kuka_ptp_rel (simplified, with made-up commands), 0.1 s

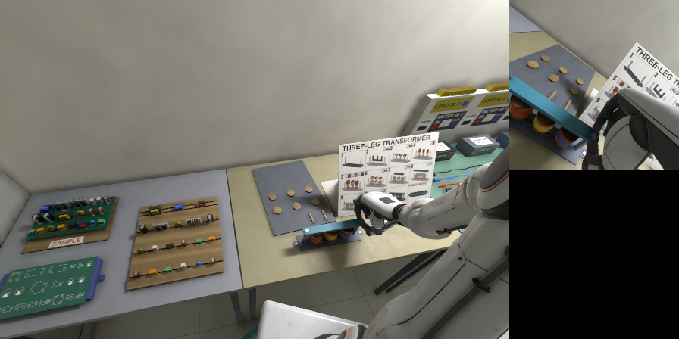R joints 28 22 129 78 33 -138, 537 -119 98, 3 1 -100, 93 38 3, 6, tips 24 48 155, 25 87 157, 9 62 105, -14 57 93, -30 55 85. Torso joints 593. Base. Camera 19 174 859, 67 15 -73, 22 -98 0

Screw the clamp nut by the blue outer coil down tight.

PTP_REL {A1 0.02, A2 0.63, A3 -1.07, A4 -1.12, A5 0.23, A6 0.56}
GRIP(4.9)
